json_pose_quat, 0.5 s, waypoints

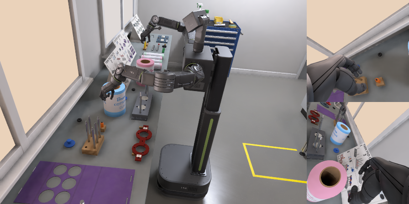R 444 -420 1135, 0 0 -100, 70 71 0, 20, tips 14 16 91, 14 61 91, 5 36 62, -9 33 56, -18 33 50. L 549 311 1036, -1 -2 -100, -93 -37 1, 24, tips 13 -21 105, 20 -57 105, 6 -58 105, -9 -33 56, -18 -33 50. Base. Camera 191 1368 1735, 7 -83 -55, -99 -12 5
{"right": {"position": [0.444, -0.420, 1.135], "rotation": [0.002, 0.380, 0.925, -0.001], "gripper": 0.020, "thumb": [0.014, 0.016, 0.091], "index": [0.014, 0.061, 0.091], "middle": [0.005, 0.036, 0.062], "ring": [-0.009, 0.033, 0.056], "little": [-0.018, 0.033, 0.050]}, "left": {"position": [0.549, 0.311, 1.036], "rotation": [0.009, 0.827, -0.561, 0.002], "gripper": 0.024, "thumb": [0.013, -0.021, 0.105], "index": [0.020, -0.057, 0.105], "middle": [0.006, -0.058, 0.105], "ring": [-0.009, -0.033, 0.056], "little": [-0.018, -0.033, 0.050]}, "base": [0.000, 0.000, 0.000]}

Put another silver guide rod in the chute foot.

{"right": {"position": [0.444, -0.419, 1.136], "rotation": [0.003, 0.379, 0.925, -0.001], "thumb": [0.013, 0.016, 0.090], "index": [0.013, 0.061, 0.091], "ring": [-0.009, 0.034, 0.055]}, "left": {"position": [0.623, 0.476, 1.013], "rotation": [0.002, 0.869, -0.495, -0.001]}}
